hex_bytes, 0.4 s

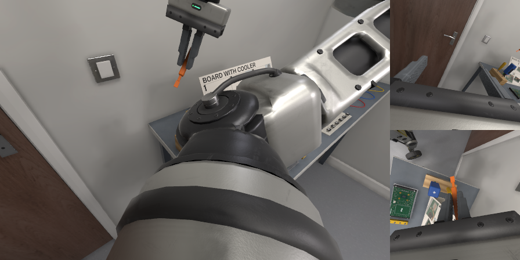R -21 129 399, -29 96 3, -91 -29 30, 11. L -300 243 -295, -44 7 90, 88 -18 44, 110. Base. Head -78 40. Camera 512, 0 64 77, 100 0 0

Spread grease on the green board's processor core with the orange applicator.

800800800800800800FFF800800800800800800000354760B59800800
